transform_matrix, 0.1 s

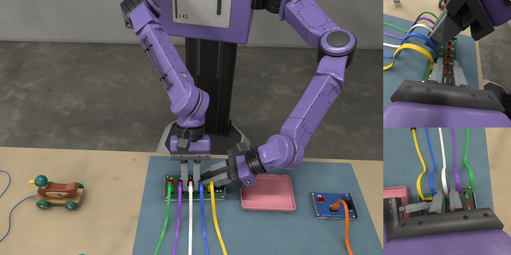R 689 101 859, 50 13 -86, 25 -97 0, 17. L 641 136 829, 21 -83 -51, -97 -25 1, 23. Camera 1124 213 1531, -67 -17 -72, -24 97 -1
right matrix: 0.827 0.251 0.502 0.689 0.217 -0.968 0.127 0.101 0.518 0.004 -0.855 0.859; gripper: 0.017
left matrix: 0.138 -0.967 0.214 0.641 -0.491 -0.254 -0.833 0.136 0.860 0.010 -0.510 0.829; gripper: 0.023

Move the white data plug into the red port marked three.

right matrix: 0.828 0.251 0.501 0.692 0.216 -0.968 0.127 0.102 0.517 0.004 -0.856 0.855
left matrix: 0.158 -0.967 0.200 0.641 -0.509 -0.253 -0.823 0.137 0.846 0.028 -0.532 0.815
